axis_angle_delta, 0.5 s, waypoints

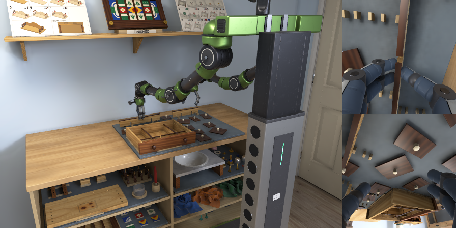R 708 -1 137, -32 38 -87, -77 -64 1, 83, tips 0 -51 146, 12 49 147, -12 50 146. L 751 376 70, -9 0 -100, 100 1 -9, 1, tips 0 8 144, 12 -10 147, -12 -10 147. Base. Camera -1008 996 723, 85 -42 -32, -44 -90 -1

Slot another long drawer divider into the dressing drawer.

right position: -0.1 0.0 0.1; rotation: -0.22 0.83 -0.51 0.1; gripper: 8.4; thumb: 0.0 0.0 0.0; index: 0.0 0.0 0.0; middle: 0.0 0.1 0.1
left position: -7.8 -0.4 5.2; gripper: 0.0; thumb: 0.0 -3.0 -1.9; index: 0.0 2.6 -1.4; middle: 0.0 2.6 -1.4
base: 0.0 0.0 0.0
